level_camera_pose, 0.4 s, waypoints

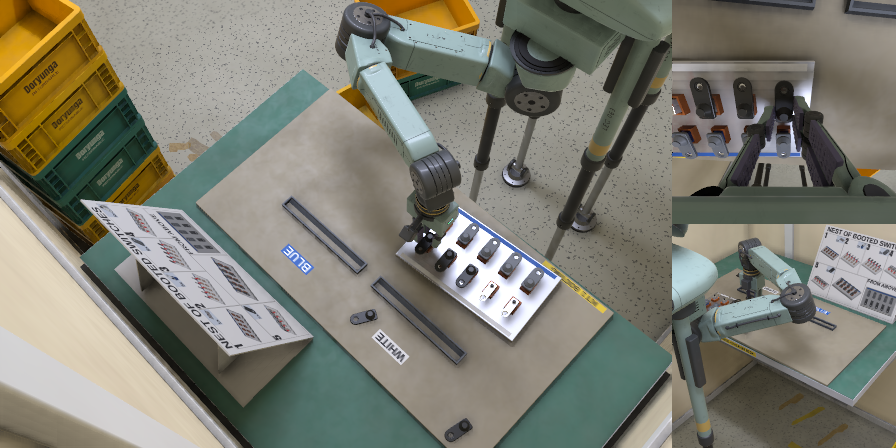R 84 1309 604, 0 100 0, -75 0 66, 22. Base. Camera 1376, -7 90 44, 100 8 0
R521827401500600500425500566022 B500500500

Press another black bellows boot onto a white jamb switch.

R521828401500600500425500566012
